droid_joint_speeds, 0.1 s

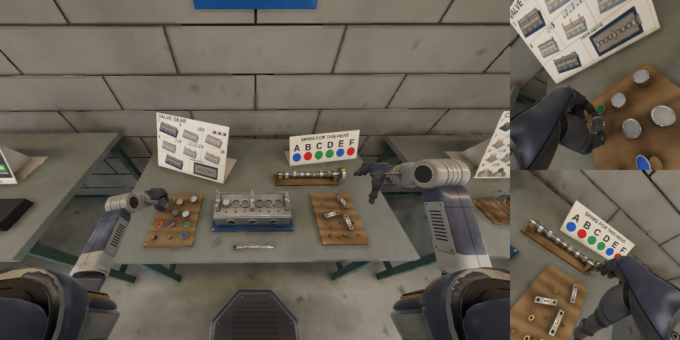R joints 82 49 -64 104 49 -81 2, 467 -390 247, 0 0 -100, 100 0 0, 96, tips 15 -12 123, 21 106 124, 4 106 125, -13 107 122, -28 104 102. L joints 82 38 -79 77 43 -49 -10, 502 412 51, 0 1 -100, -100 -1 0, 14, tips 15 -26 124, 16 -66 125, 6 -44 70, -10 -40 62, -21 -39 56. Torso joints 684. Base. Head 0 49. Camera 111 0 742, 66 0 -75, 0 -100 0

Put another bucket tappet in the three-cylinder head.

[-0.01, 0.01, 0.01, 0.00, 0.01, -0.01, 0.00, 0.00, 0.000, 0.000, 0.000, 0.000, 0.000, 0.000, 0.000, 0.000, 0.000, 0.000, 0.000, 0.000, 0.000, 0.000, 0.000, 0.06, 0.02, -0.07, 0.57, -0.25, -0.39, 0.46, 1.00, 0.000, 0.000, 0.000, 0.000, 0.000, 0.000, 0.000, -0.001, -0.017, 0.001, 0.001, -0.016, -0.009, -0.004, 0.001, -0.005, 0.000, 0.000, 0.00, 0.00, 0.00]
